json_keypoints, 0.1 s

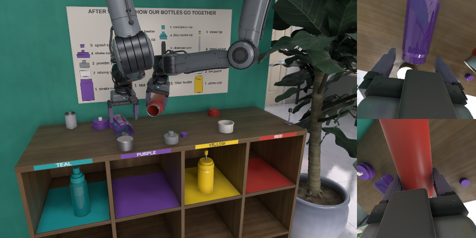R 386 41 1023, 30 9 -95, -37 -91 -20, 70. L 309 199 1002, 26 3 -97, 13 -99 0, 94. Base. Camera -792 275 1354, 91 -26 -32, -28 -96 0
{"right": {"points": [350.3, 30.2, 1137.4, 403.0, 82.0, 1032.6, 369.4, 0.2, 1014.2]}, "left": {"points": [277.7, 195.3, 1118.4, 316.1, 142.8, 1002.5, 301.1, 255.8, 1002.4]}, "base": [0.0, 0.0, 0.000]}

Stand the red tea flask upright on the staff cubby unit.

{"right": {"points": [330.4, 16.2, 1157.2, 409.0, 61.1, 1068.8, 359.6, 7.6, 1034.4]}, "left": {"points": [277.8, 195.6, 1118.5, 316.2, 143.3, 1002.6, 301.2, 256.3, 1002.6]}, "base": [0.1, 0.0, 0.000]}
